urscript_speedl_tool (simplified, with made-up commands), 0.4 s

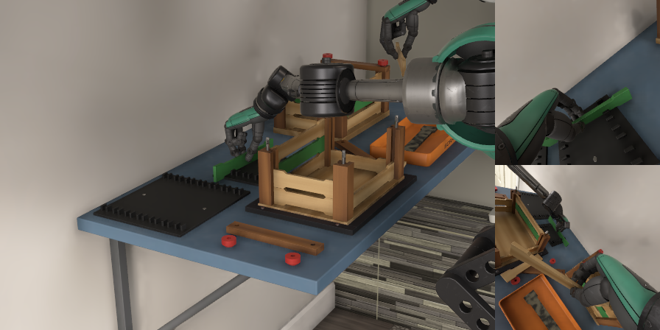R 337 430 1875, 0 100 -1, -99 1 14, 2, tips 14 37 124, 23 54 125, 6 55 125, -10 39 58, -22 42 51. L -25 636 1783, -7 100 3, 84 8 -54, 3, tips 15 -38 124, 24 -55 126, 6 -56 125, -9 -38 60, -21 -39 55. Base. Camera 667, -1 35 94, 100 3 0

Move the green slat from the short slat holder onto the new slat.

right: speedl(in_tool([0.000, 0.000, 0.000, 0.00, 0.00, 0.00]), a=5)
right: rq_move(255)
right: set_thumb([0.000, 0.000, 0.000])
right: set_index([0.000, 0.000, 0.000])
right: set_middle([0.000, 0.000, 0.000])
right: set_ring([0.000, 0.000, 0.000])
right: set_little([0.000, 0.000, 0.000])
left: speedl(in_tool([-0.001, -0.011, -0.154, 0.00, 0.00, 0.00]), a=5)
left: rq_move(255)
left: set_thumb([0.000, 0.000, 0.000])
left: set_index([0.000, 0.000, 0.000])
left: set_middle([0.000, 0.000, 0.000])
left: set_ring([0.000, 0.000, 0.000])
left: set_little([0.000, 0.000, 0.000])
set_base([0.000, 0.000, 0.000])
